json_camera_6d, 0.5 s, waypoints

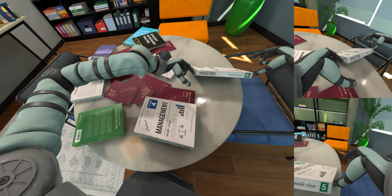R 373 -119 367, -41 11 90, 42 -85 30, 40, tips 3 4 104, 13 76 106, 5 37 63. L 161 -78 381, 78 61 14, -46 71 -53, 41, tips 13 -3 104, 11 -76 105, 5 -37 62. Base. Head 24 36. Camera 1133, -16 -53 -83
{"right": {"position": [0.373, -0.119, 0.367], "rotation": [-0.805, -0.507, -0.308, 0.425, -0.855, 0.298], "gripper": 0.040, "thumb": [0.003, 0.004, 0.104], "index": [0.013, 0.076, 0.106], "middle": [0.005, 0.037, 0.063]}, "left": {"position": [0.161, -0.078, 0.381], "rotation": [0.424, -0.352, -0.834, -0.463, 0.708, -0.534], "gripper": 0.041, "thumb": [0.013, -0.003, 0.104], "index": [0.011, -0.076, 0.105], "middle": [0.005, -0.037, 0.062]}, "base": [0.000, 0.000, 0.000], "head": [0.411, 0.625]}

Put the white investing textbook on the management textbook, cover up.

{"right": {"position": [0.351, -0.169, 0.277], "rotation": [-0.798, -0.515, -0.314, 0.433, -0.851, 0.297], "gripper": 0.043, "thumb": [0.029, 0.001, 0.104], "index": [0.013, 0.076, 0.106], "middle": [0.005, 0.037, 0.063]}, "left": {"position": [0.146, -0.126, 0.288], "rotation": [0.416, -0.347, -0.841, -0.477, 0.704, -0.527], "gripper": 0.042, "thumb": [0.014, -0.003, 0.104], "index": [0.017, -0.078, 0.106], "middle": [0.005, -0.037, 0.062]}, "base": [0.000, 0.000, 0.000], "head": [0.410, 0.624]}
